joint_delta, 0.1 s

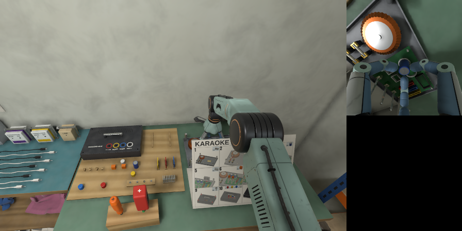R joints 0 63 52 0 60 58, 662 -2 54, 0 0 -100, 53 -85 0, 31, tips 0 -24 132, 21 12 132, -20 12 132. Torso joints 301. Base. Camera 55 209 762, 75 -1 -66, -2 -100 0

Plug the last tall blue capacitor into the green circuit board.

R500491503500506500501t500500500i500500500m500500500 B500500500
